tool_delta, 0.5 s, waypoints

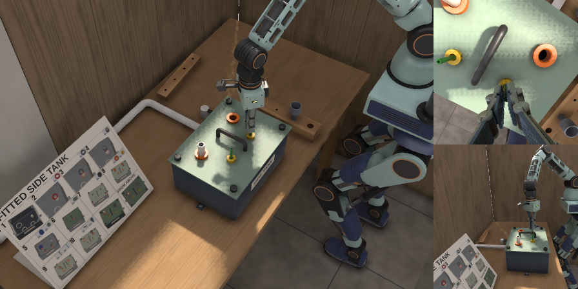R 92 1125 986, 4 100 0, -20 1 98, 7. Base. Camera 1324, -1 78 63, 100 1 0

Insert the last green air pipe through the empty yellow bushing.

R500500510499501500514 B500500500
